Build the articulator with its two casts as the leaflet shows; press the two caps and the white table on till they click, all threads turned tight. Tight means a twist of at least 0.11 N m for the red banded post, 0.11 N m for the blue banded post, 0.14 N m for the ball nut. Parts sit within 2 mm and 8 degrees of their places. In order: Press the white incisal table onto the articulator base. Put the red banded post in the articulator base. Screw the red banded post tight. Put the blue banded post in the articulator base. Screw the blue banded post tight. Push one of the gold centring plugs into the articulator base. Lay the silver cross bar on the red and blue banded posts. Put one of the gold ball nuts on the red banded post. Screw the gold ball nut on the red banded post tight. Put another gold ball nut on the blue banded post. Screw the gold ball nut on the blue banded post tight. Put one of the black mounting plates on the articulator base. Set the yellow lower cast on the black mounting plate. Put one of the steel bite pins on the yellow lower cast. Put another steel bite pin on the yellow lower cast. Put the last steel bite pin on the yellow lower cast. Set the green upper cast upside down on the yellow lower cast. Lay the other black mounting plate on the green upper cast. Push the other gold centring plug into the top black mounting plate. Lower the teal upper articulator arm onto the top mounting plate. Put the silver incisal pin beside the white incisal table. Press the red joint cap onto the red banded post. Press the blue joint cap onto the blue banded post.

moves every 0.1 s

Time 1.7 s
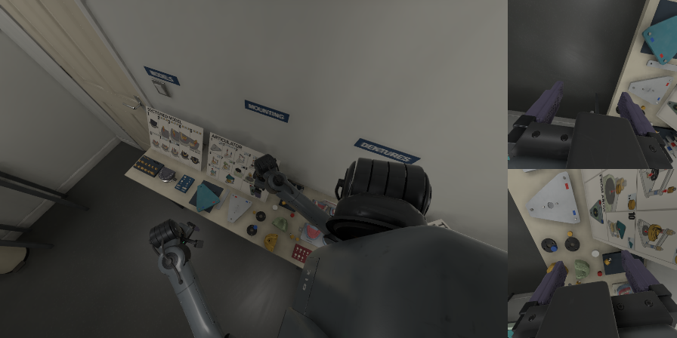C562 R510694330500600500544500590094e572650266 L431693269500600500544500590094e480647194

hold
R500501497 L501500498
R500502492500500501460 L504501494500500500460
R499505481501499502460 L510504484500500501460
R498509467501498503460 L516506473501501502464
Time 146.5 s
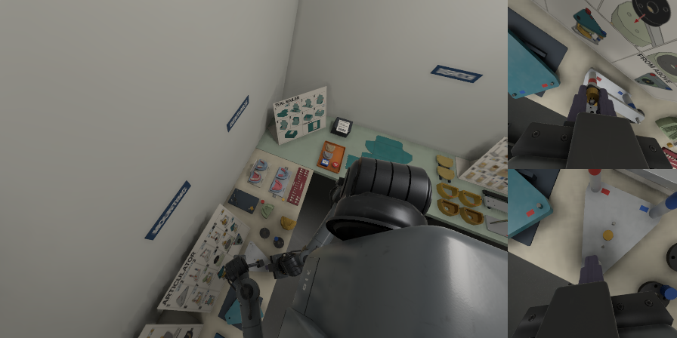C562 R517747241460592492481500598000e585643300 L485730242500600500510500600021e506653158

L500499500500553500500
L499499500500554500500
L499499500500553500500
L499499500500553499500
L499499500500554499500
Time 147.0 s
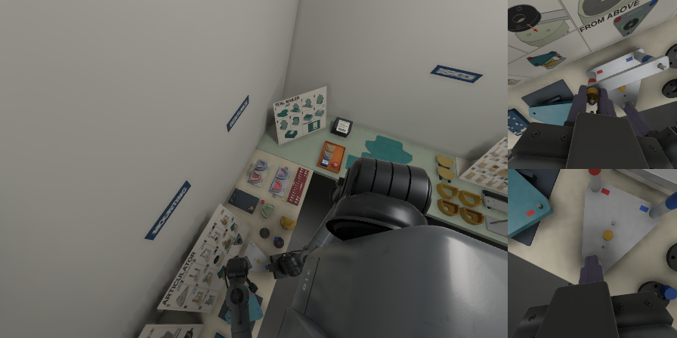C562 R517747241460592492481500598000e585643300 L485730242500600500591500542021e500653155

L500499500500554500500
L500499500500553500500
L499499500500554500500
L500499500500554500500
L500499500500553500500
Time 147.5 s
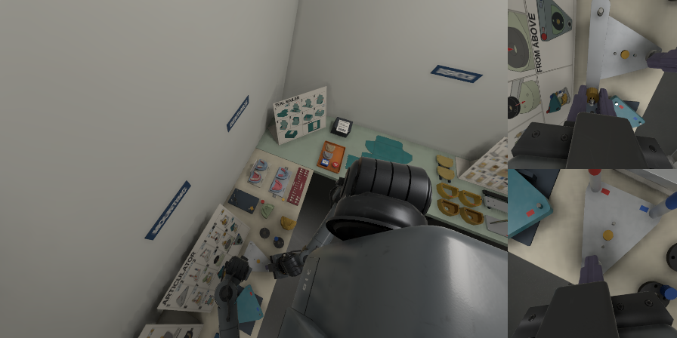C562 R517747241460592492481500598000e585643300 L485730242500600500582500442021e491653157

L500499500500553499500e476497512
L500499500500554499500
L500499500500554500500
L500499500500553500500
L500499500500553500500
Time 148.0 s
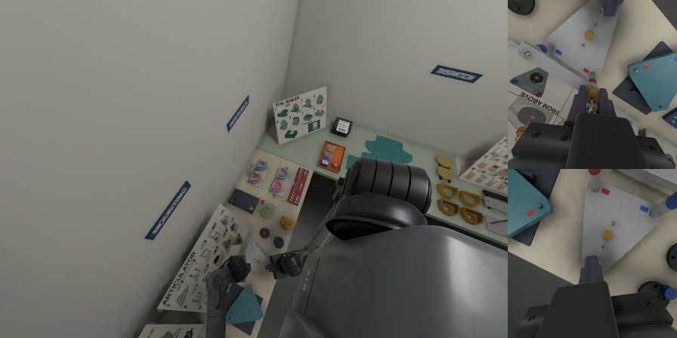C562 R517747241460592492481500598000e585643300 L485730242500600500492500400021e475650164

L500499500500554500500
L499499500500554500500e472488514
L500499500500553500500
L499499500500541500500
L499499500500519500500
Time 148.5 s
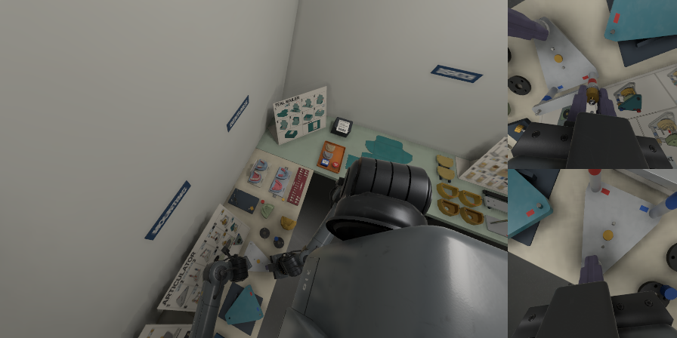C562 R517747241460592492481500598000e585643300 L485730242500600500413500450021e460643172

L499499499500504500500
hold
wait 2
L499498500
hold
hold
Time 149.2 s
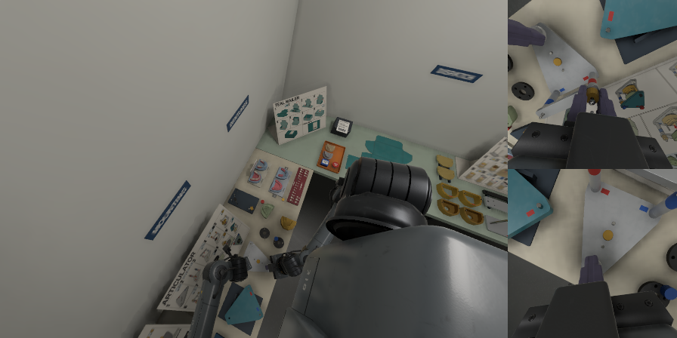C562 R516747242460591493481500598000e584643300 L484730243500600500411500454021e458642173

L498498500500500500510
hold
hold
hold
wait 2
L501500499500496500500
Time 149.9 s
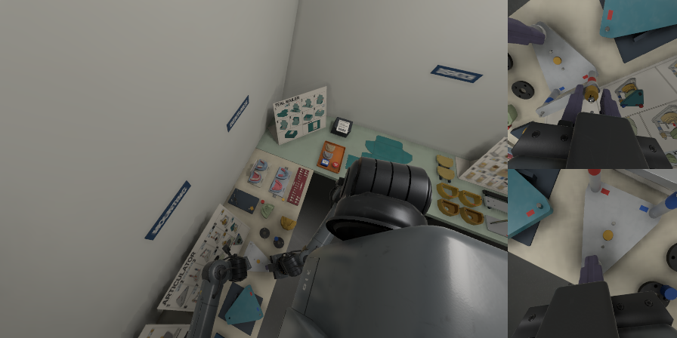C562 R517747241460591492481500598000e585643300 L484730242500600500412500453031e459642172

L500500499500477500500
L500500499500457500500
L500501499500448500500e529515485
L500500499500446500500
L500500499500446500500
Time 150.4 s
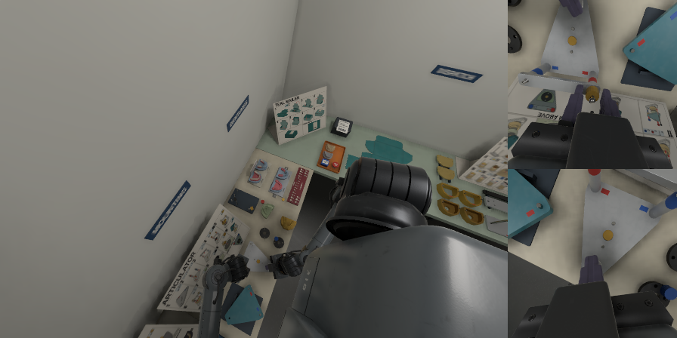C562 R517747241460592492481500598000e585643300 L485730242501600500469500405031e471648166

L500500500500446501500
L500500500500446501500
L500500499500446500500
L500500499500447500500
L500500500500447501500
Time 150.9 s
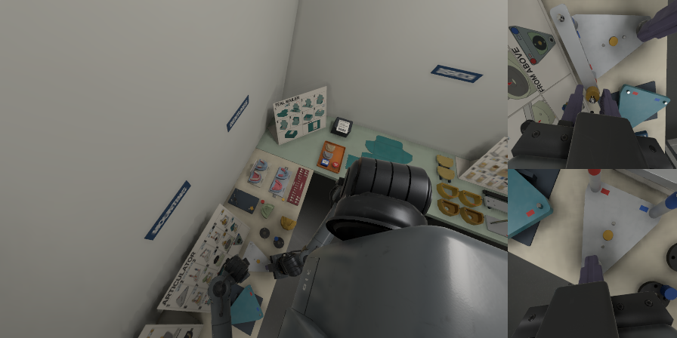C562 R517747241460592492481500598000e585643300 L485730242501600500566499425031e488652159

L500500500500446501500
L500499500500446501500
L500500500500447500500
L499500500500447500500
L499500500500447501500
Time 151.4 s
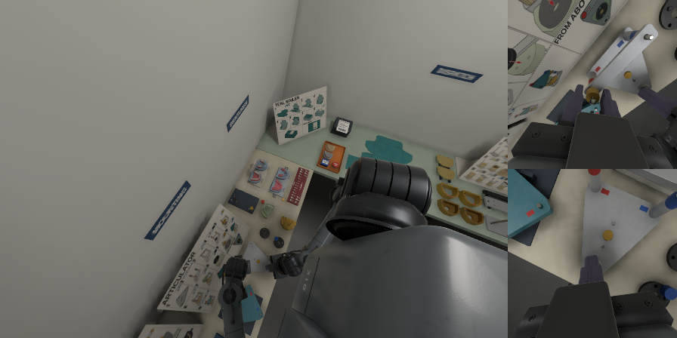C562 R517747241460591492481500598000e585643300 L485730242501600500598499520031e498653156

L500500500500447501500
L500500499500446501500
L500500500500446501500
L500500500500447501500
L500500499500451500500
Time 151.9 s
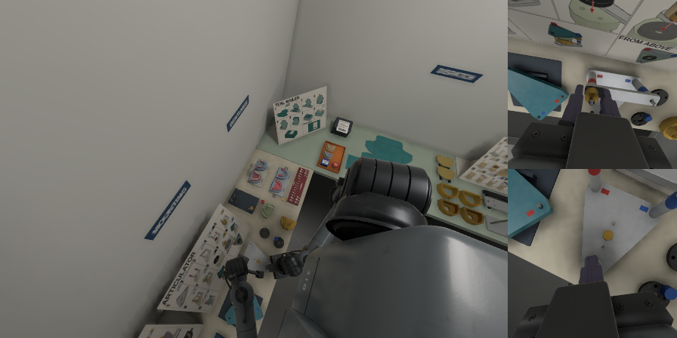C562 R517747241460591492481500598000e585643300 L485730242500600500532500595031e504653156

L499500499500470500500
L500500500500490501500
hold
L499500499500500500469
hold
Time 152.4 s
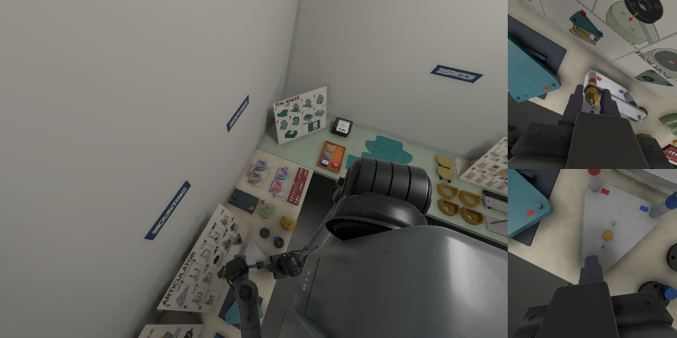C562 R517747241460592492481500598000e585643300 L485730242500600500505500600031e506653157

hold
hold
hold
hold
L500500500500504500500
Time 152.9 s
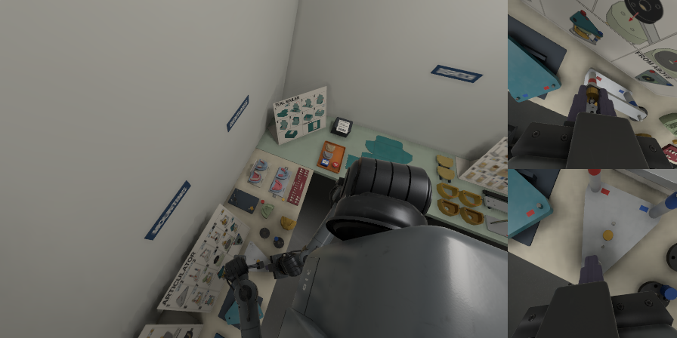C562 R517747241460591492481500598000e585643300 L485730242500600500505500600021e506653157

L500500500500524500500
L500500500500544500500
L499500500500552500500
L499500500500554500500
L499500499500554500500
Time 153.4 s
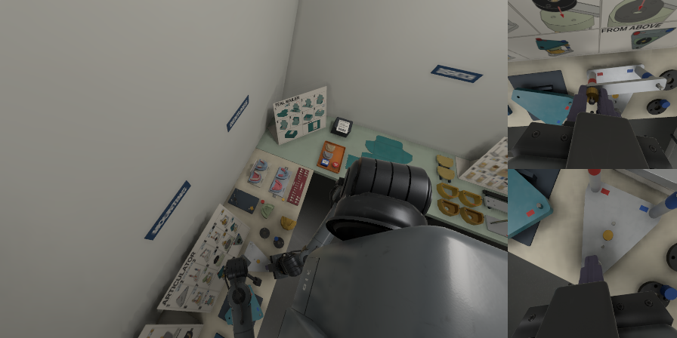C562 R517747241460591492481500598000e585643300 L485730242500600500573500568021e501653155

L499500499500554500500
L499500499500554500500
L499500499500554500500
L499500499500553500500
L499500499500553500500
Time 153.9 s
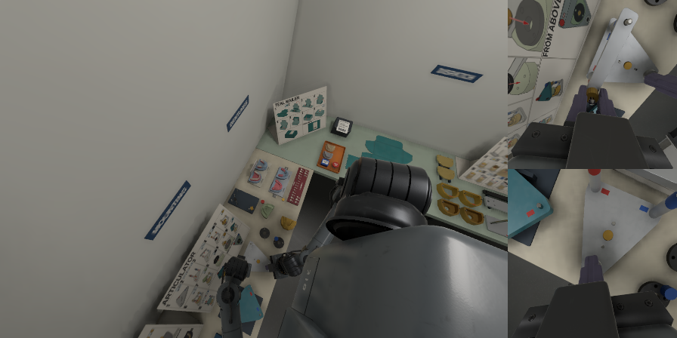C562 R517747241460591492481500598000e585643300 L485730242500600500596500471021e494653156

L498500499500554500500
R500503499 L498500499500554500500e475497511
L498500500500554501500
L498499500500554501500
L498499500500553500500
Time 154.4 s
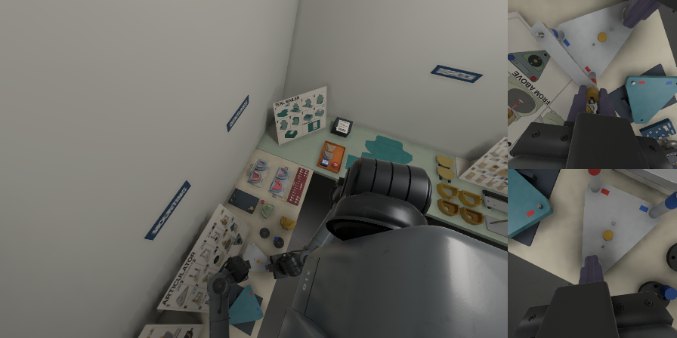C562 R516747242460591493481500598000e584643300 L484730243500600500523500403021e479651163

L498499500500554500500
L498499500500554501500
L498499500500554501500
L498499501500554500500
L498499501500553500500e475486515
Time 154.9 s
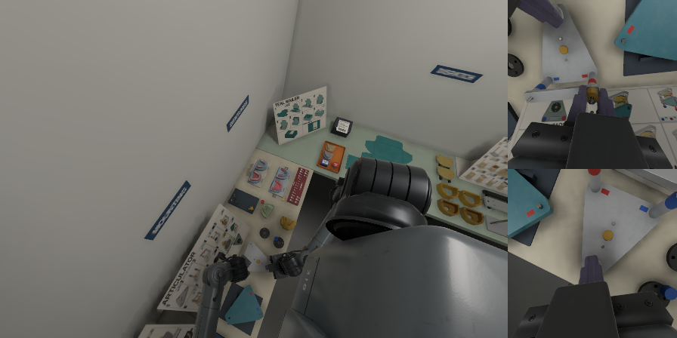C562 R517747241460591492481500598000e585643300 L485730242500600500427500432021e462644170

L498499501500553500500
L498499501500554500500
L499499501500554500500
L499499501501554500500
L499499501501554500500
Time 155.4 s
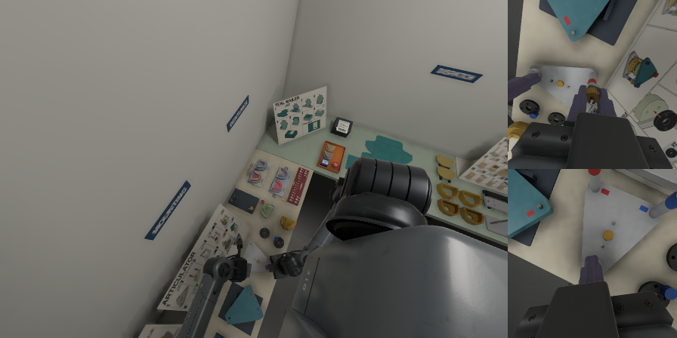C562 R517747241460591492481500598000e585643300 L485730241500600500404500528021e450636179

L499499501500554500500e485483518
L499499501500554500500
L499499501500550500500
L499499501500531500500
L499499500500510500500
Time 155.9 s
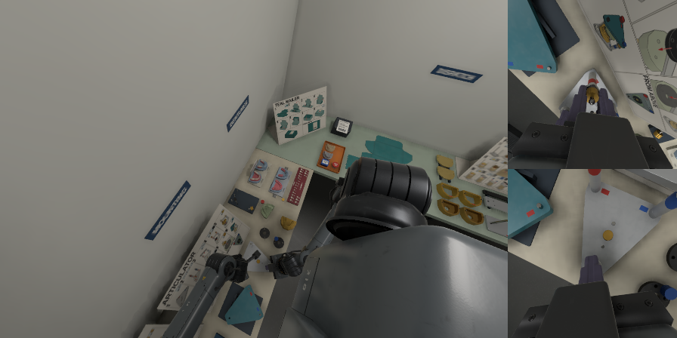C562 R517747241460591492481500598000e585643300 L485730242500600500461500592021e444627188

hold
L499499500500500500500
hold
L499499500500500500510
hold
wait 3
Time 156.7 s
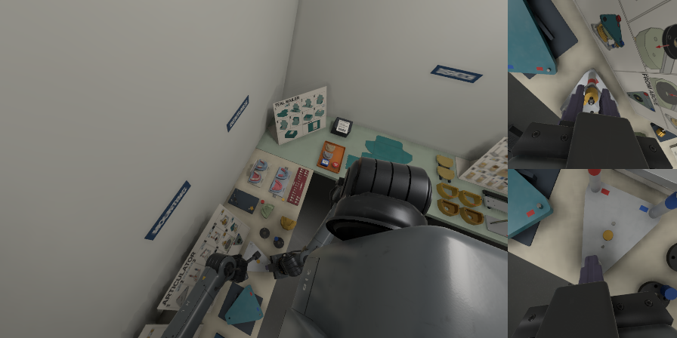C562 R516747242460591493481500598000e584643300 L483730243500600500463500593031e442627189

hold
L501500499500496500500
L501500500500478500500
L501500500500459500500
L500500499500451500500e514518481
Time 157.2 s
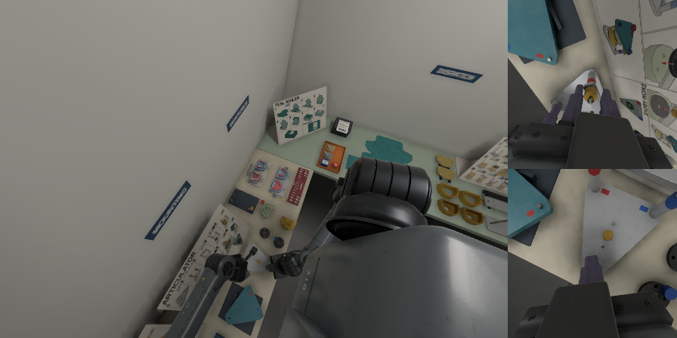C562 R517747241460591492481500598000e585643300 L485730242500600500434500576031e445630185

L500500499500450500500
L500501499500450500500
L500501500500450500500
L500500499500449500500
L500500499500449501500
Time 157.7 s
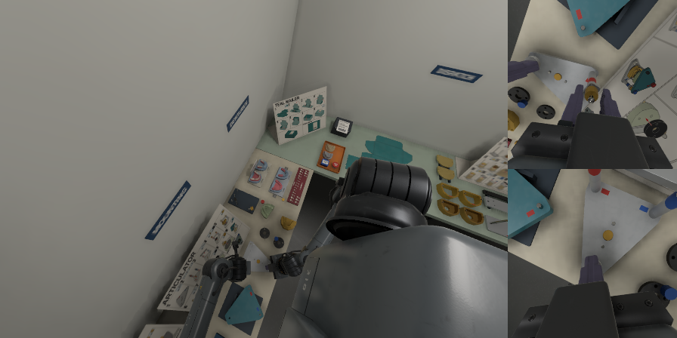C562 R517747241460591492481500598000e585644300 L485730242501600500401501488031e454639175

L500500499500450501500e523516485
L500500500500450500500
L500500499500450500500
L499500500500449500500
L500501500500450500500
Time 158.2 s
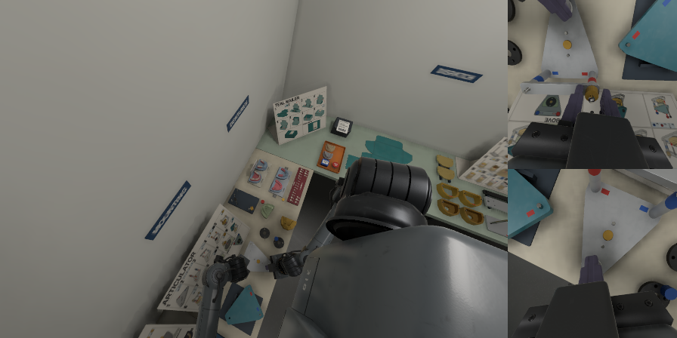C562 R517747241460591492481500598000e585643300 L484730242501600500455500411031e467647167

L500500500500450501500
L501500499500450501500e533511487
L500500499500450500500
L500500499500450500500
L500500500500450501500
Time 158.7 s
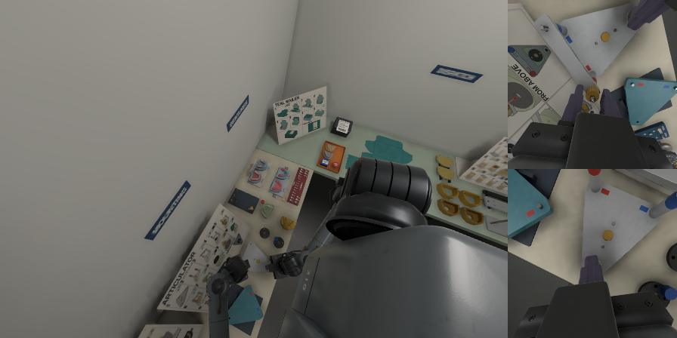C562 R517747241460591492481500598000e585643300 L484730242501600500548499412031e484652161

L501500501500450501500
L500500500500450501500
L499499500500450501500
L500500500500450500500
L500500499500450500500
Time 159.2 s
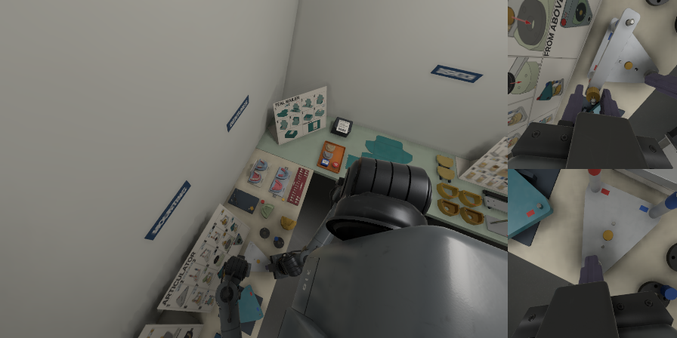C562 R517747241460591492481500598000e585643300 L485730242501600499600499491031e496653157

L500500499500450501500
L500500500500450501500
L500500500500450501500
L500500500500450501500
L500500500500453501500
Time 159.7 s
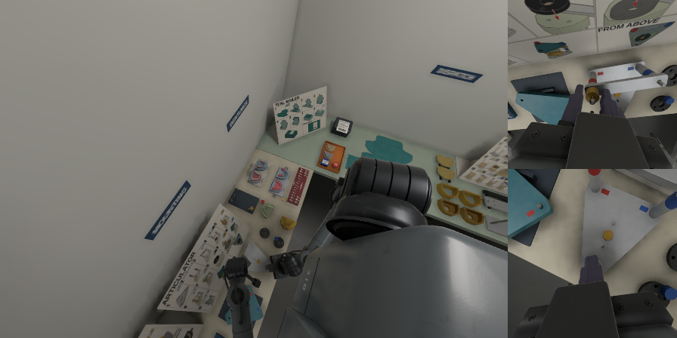C562 R517747241460591492481500598000e585643300 L485730242500600499563500578031e502653156

L500500499500471500500
hold
hold
L500500500500501501469
L500500500
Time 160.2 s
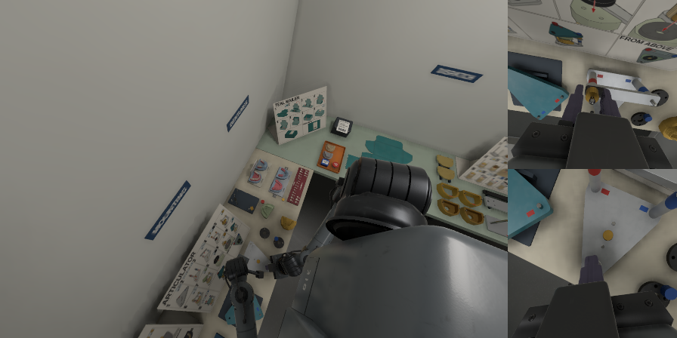C562 R517747241460591492481500598000e585643300 L485730242500600500541500591031e503653156

L499500500500500500500
hold
hold
hold
L500500499500504500500
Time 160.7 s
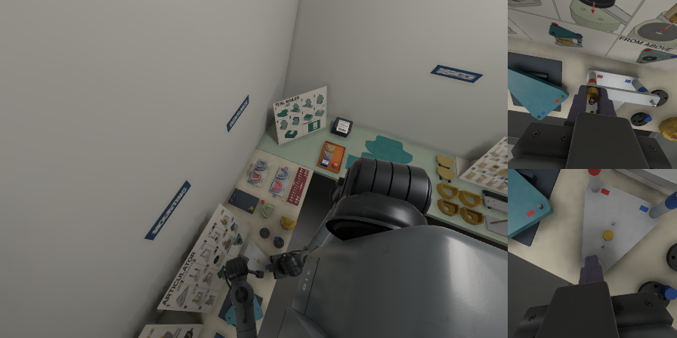C562 R517747241460591492481500598000e585643300 L485730242500600500541500591021e503653156

L500500499500523500500
L500500499500544500500
L500500499500553499500
L500500499500554499500
L500500499500554500500
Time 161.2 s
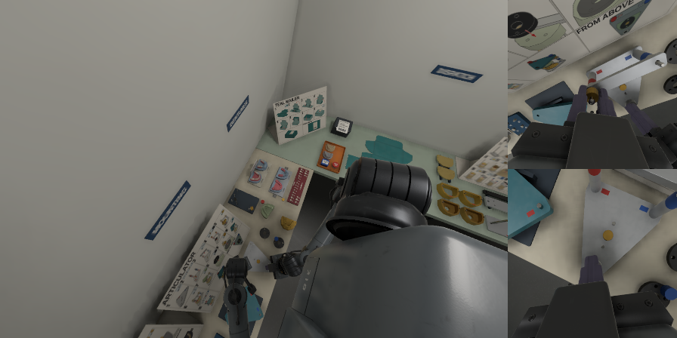C562 R517747241460591492481500598000e585643300 L485730242500600500593500537021e499653155

L499500499500554500500
L499500499500555500500
L499500499500555500500
L498500499500554500500
L498500499500554500500e474497510
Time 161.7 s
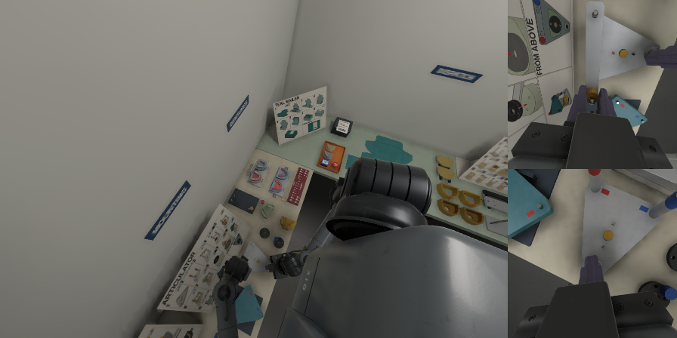C562 R517747241460591492481500598000e585643300 L485730242501600500579500439021e490653158

L498500499500555501500
L498500499500554501500
L498500500500554501500
L497500500500555501500
L497500500500555500500
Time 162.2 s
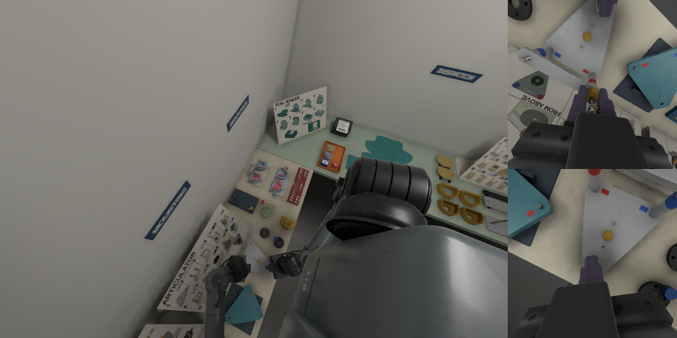C562 R516747242460591493481500598000e584643300 L484730242500600500486500401021e472649166

L497499500500554500500
L498499501501554500500
L498499501501554501500e474486514
L498499501501554501500
L498499501500554500500
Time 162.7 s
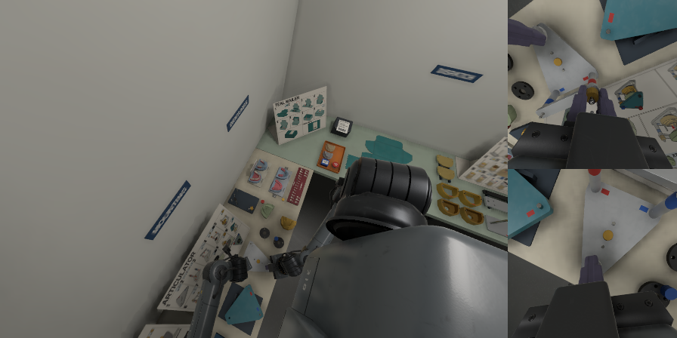C562 R516747242460591493481500598000e584643300 L484730242500600500408500462021e456641174

L498499502500555500500
L499499502501555500500
L499499502501555500500e484484516
L499499502500554500500
L499499501500554500500
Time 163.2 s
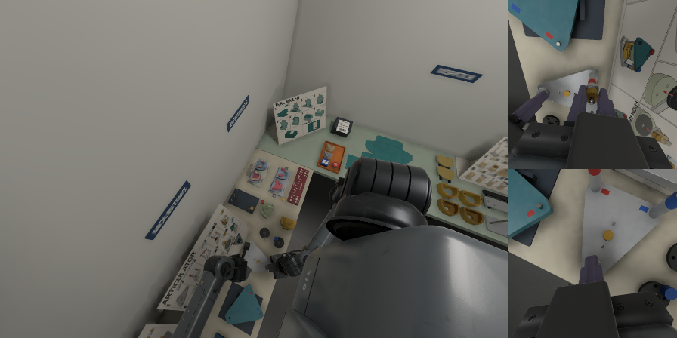C562 R517747241460591492481500598000e585643300 L485730241500600499421500561021e447632182

L500499501500554500500
L500499501500555500500
L500499501500551500500
L500499501500531500500
L500499500
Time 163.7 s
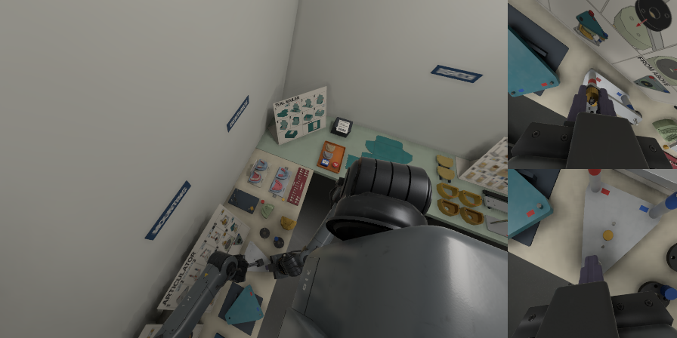C562 R517747241460591492481500598000e585643300 L485730242500600500498500600021e442623193

hold
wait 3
L501499500
hold
hold
L501499500500500499510
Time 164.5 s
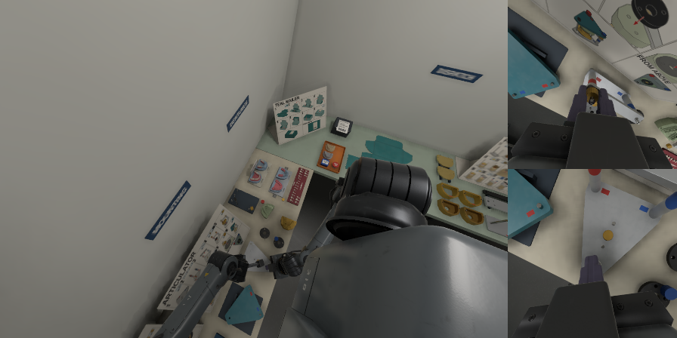C562 R517747241460591492481500598000e585643300 L485730242499600500498500600021e442623193

hold
hold
L500500500
hold
hold
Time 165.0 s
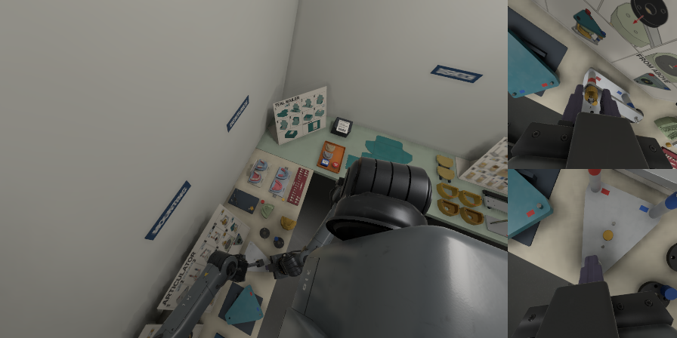C562 R517747241460591492481500598000e585643300 L485730242500600500499500600031e442623193

L500500499500488500500
L500500500500466500500e506514484
L500500499500452500500
L500500498500448500500
L500500499500447501500
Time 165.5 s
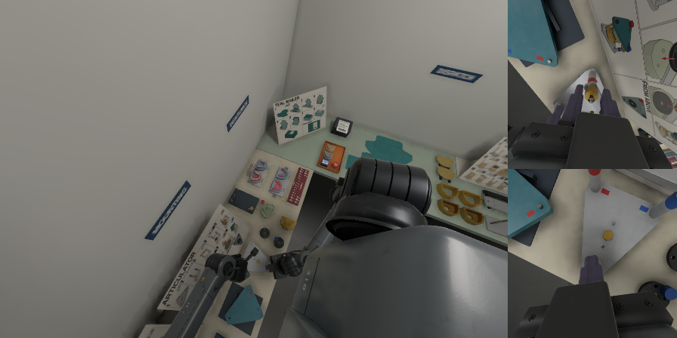C562 R517747241460591492481500598000e585643300 L485730242501600500438500579031e445630185

L500501500500447501500
L500501500500447500500
L500500499500447500500e518518481
L499500499500447500500
L500500499500447500500
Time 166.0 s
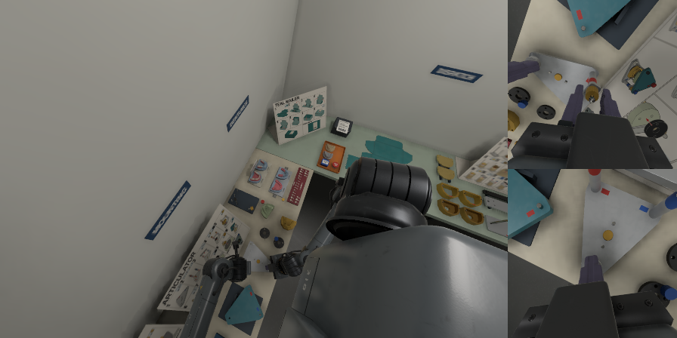C562 R517747241460591492481500598000e585643300 L485730242501600500401501488031e454639175

L500500500500447501500
L500501500500447501500
L500501499500447500500e528515484
L500500499500447500500
L500500499500447500500
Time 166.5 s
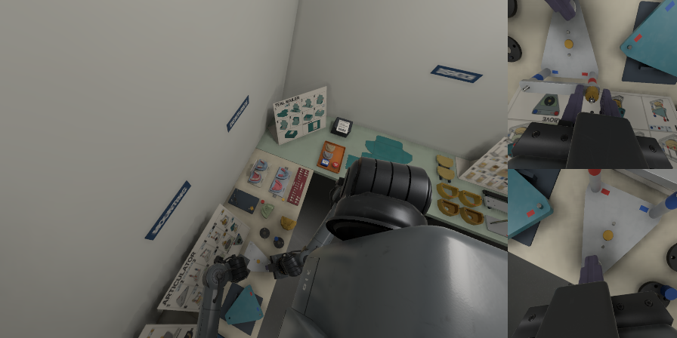C562 R517747241460591492481500598000e585643300 L485730242501600500459500409031e468647167

L500500501500447501500
L500500500500447501500
L500500500500447500500
L500500499500447500500
L501500500500447501500
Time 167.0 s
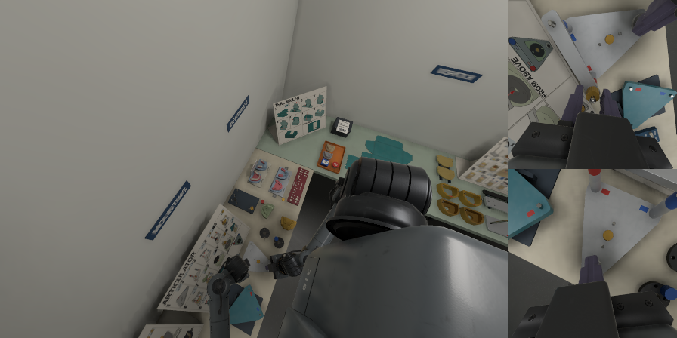C562 R517747241460591492481500598000e585644300 L485730242501600500558499418031e485652160

L500499500500448501500
L500499500500447501500
L500500500500447501500
L500500500500448500500
L500500499500448500500
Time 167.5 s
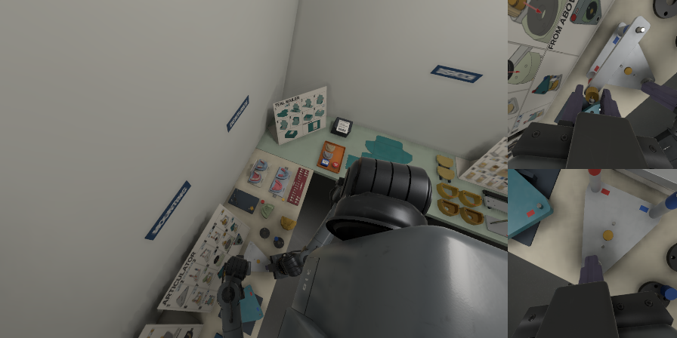C562 R517747241460591492481500598000e585644300 L485730242501600499600499507031e497653156

L500500500500447501500
L500500500500447501500
L500500500500448501500
L500500499500460501500
L500500499500481501500
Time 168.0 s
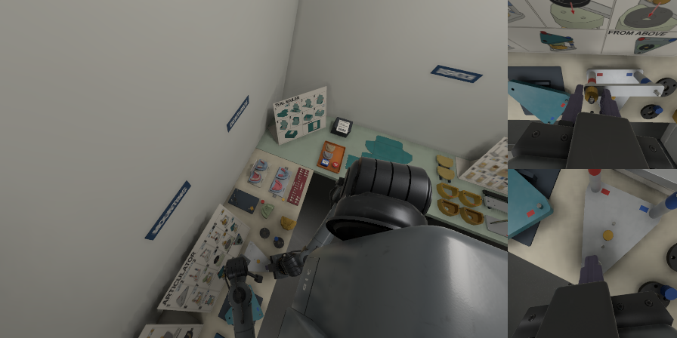C562 R517747241460591492481500598000e585644300 L485730242500600500552500585031e503653156

hold
hold
L499500500500501500469
hold
hold
